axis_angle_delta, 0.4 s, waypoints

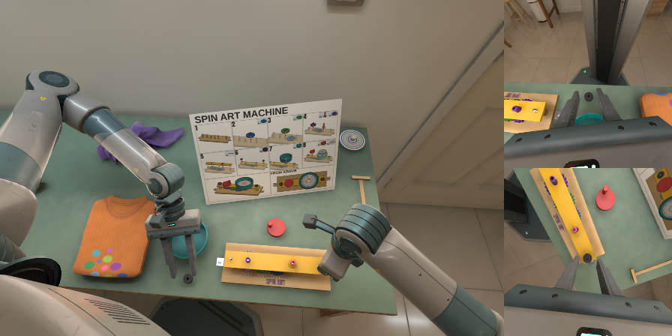R 441 -219 105, 0 1 -100, 100 -8 0, 43. L 236 96 56, -52 -42 -74, -62 79 -1, 42. Base. Camera 217 -143 832, 43 27 -86, 52 -86 -2

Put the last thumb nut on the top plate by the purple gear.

right position: 0.0 0.0 0.0
left position: -1.0 -0.9 -3.6; rotation: 0.27 0.81 0.52 0.2
base: 0.0 0.0 0.0
